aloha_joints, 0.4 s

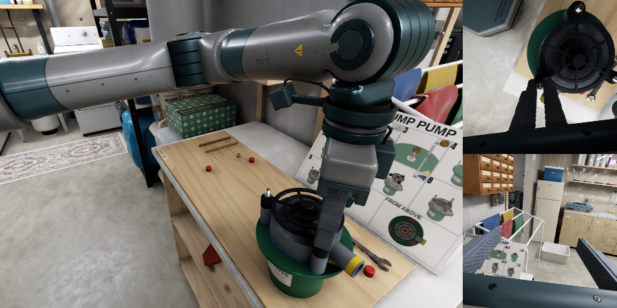R joints 46 75 8 142 -116 72 47, 520 -382 536, 98 19 -7, 18 -98 -3, 128. L joints 94 -3 -80 85 -88 100 -146, 540 -148 208, 1 1 -100, 81 58 1, 12. Torso joints 661. Base. Camera 298 -293 491, 44 74 -50, 86 -52 -1
[1.637, -0.056, -1.402, 1.481, -1.527, 1.746, -2.546, 0.09, 0.797, 1.303, 0.145, 2.474, -2.025, 1.260, 0.827, 1.00, 0.661, 0.000, 0.000, 0.000]

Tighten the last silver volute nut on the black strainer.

[1.636, -0.061, -1.401, 1.477, -1.530, 1.747, -2.789, 0.00, 0.795, 1.303, 0.146, 2.474, -2.025, 1.260, 0.826, 1.00, 0.661, 0.000, 0.000, 0.000]
